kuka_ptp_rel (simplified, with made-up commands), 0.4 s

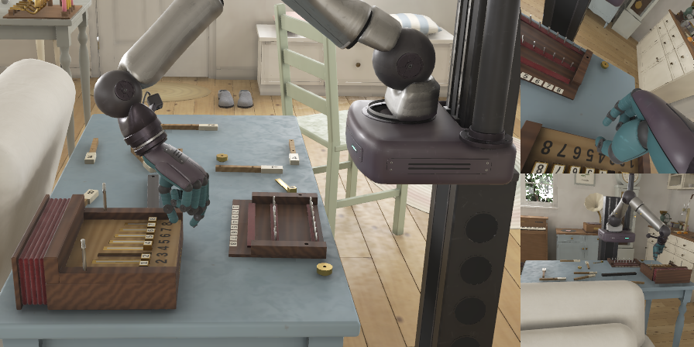R joints 0 58 36 79 -8 76 -134, 462 210 879, 5 -2 -100, -97 25 -5, 10, tips 15 30 124, 15 64 125, 6 44 72, -10 41 64, -22 40 58. Torso joints 694. Base. Camera 397 1419 1431, -5 -93 -36, -100 4 2

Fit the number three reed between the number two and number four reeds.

PTP_REL {A1 16.72, A2 -8.97, A3 -0.63, A4 19.49, A5 5.25, A6 -11.43, A7 -1.52}
GRIP(10.0)
SET_middle({middle_x 0.1, middle_y -1.2, middle_z 2.5})
SET_ring({ring_x 0.0, ring_y -1.0, ring_z 1.5})
